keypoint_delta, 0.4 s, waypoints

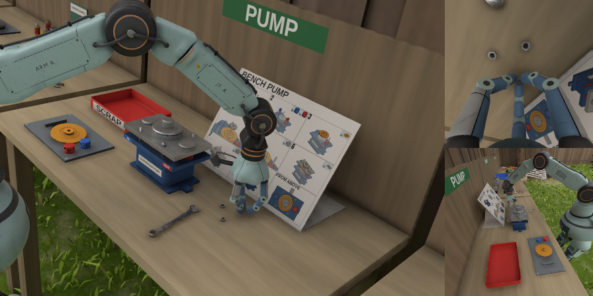R 143 732 1054, 1 100 0, 70 -1 72, 9, tips 0 -12 147, 11 6 147, -12 7 147. Base. Camera 758, 6 48 88, 99 -12 0

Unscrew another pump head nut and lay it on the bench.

R499510500507501507495501493t500505498i495496497m504497498
